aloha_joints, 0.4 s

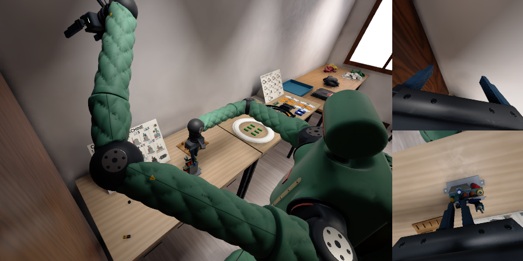R joints 73 48 -77 124 -99 96 94, 629 -155 165, -2 0 -100, 35 94 0, 16. L joints 109 18 -67 71 42 -90 37, 1007 76 788, 87 18 -47, 7 -97 -24, 110. Torso joints 747. Base. Camera 297 570 950, 33 -73 -60, -89 -46 6
[1.897, 0.319, -1.164, 1.234, 0.737, -1.566, 0.646, 1.00, 1.281, 0.837, -1.352, 2.156, -1.727, 1.679, 1.644, 0.15, 0.747, 0.000, 0.000, 0.000]

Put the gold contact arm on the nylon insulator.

[1.897, 0.320, -1.163, 1.234, 0.737, -1.565, 0.645, 1.00, 1.311, 0.795, -1.337, 2.147, -1.702, 1.708, 1.619, 0.15, 0.747, 0.000, 0.000, 0.000]
